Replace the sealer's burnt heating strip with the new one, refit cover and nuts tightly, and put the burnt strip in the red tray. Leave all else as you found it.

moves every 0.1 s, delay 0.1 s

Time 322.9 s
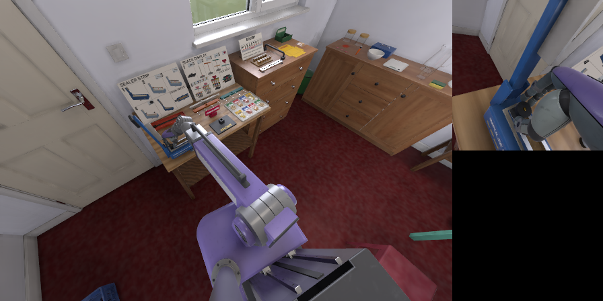C557 R415686379492599491403494523026t516526622i523566623m506567623r491532578l482533570e462635361

R501499500499507500500t501516495i499491498m500494498r501499496l501499497
R501499500499521500500t502524491i499488497m500490496l501499496
R501499499500534500500t501516494i499493498m500495498r500499496l501499496
R501499499500542500500t501517494i499493498r500499496l501500496
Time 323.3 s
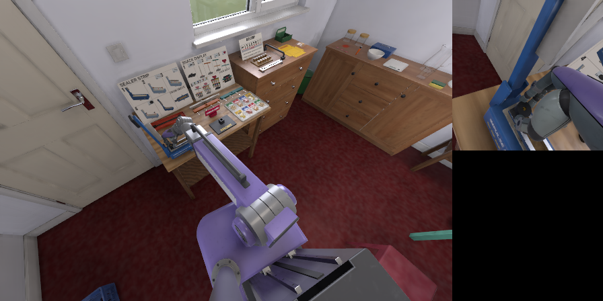C557 R415686379491599491408495539020t515528622i524563623m506564621r492531575l483532566e462634358

R501499499500544500500t502516495r500499496l501500496
R500499499501545500500r500499496l501500496
R500499499501545499500m500495498r500499496l501500496
R500499499501545500500t503515495r500499496l501500496
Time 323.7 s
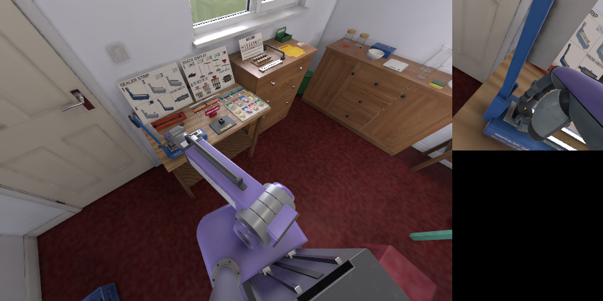C557 R415686379487599498448496585020t514529621i524563622m506564622r492530571l483531561e458634343

R499499500501544500500
R499498500501538500500t502507498i499496499m500497499r500500499l500500499
R500498500501528499500t501500500i500501500m499500500r500501502l500500502
R500498500501513499500t501500500m500501500
